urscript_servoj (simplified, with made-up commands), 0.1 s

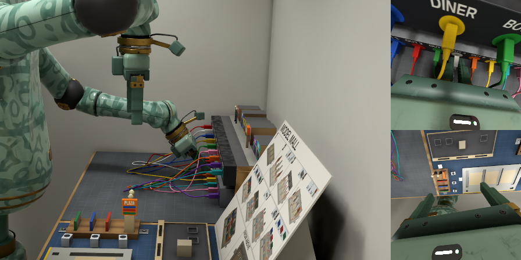R joints 114 49 -98 133 -108 104 -131, 324 -177 299, 0 0 -100, 0 -100 0, 110. L joints 32 40 -41 85 47 -56 39, 580 299 33, 64 -9 -76, -16 -99 -1, 11. Torso joints 415. Base. Camera 222 -1349 539, 19 96 -23, 98 -18 3
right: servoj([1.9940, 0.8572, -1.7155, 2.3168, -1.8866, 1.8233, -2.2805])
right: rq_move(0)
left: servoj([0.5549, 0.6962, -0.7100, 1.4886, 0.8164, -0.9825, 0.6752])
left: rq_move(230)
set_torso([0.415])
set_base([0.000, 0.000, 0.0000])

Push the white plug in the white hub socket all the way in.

right: servoj([1.9917, 0.8547, -1.7192, 2.3056, -1.8875, 1.8224, -2.2895])
left: servoj([0.5914, 0.6662, -0.7197, 1.4252, 0.8287, -0.9680, 0.6389])
left: rq_move(255)
set_base([0.000, 0.000, 0.0004])
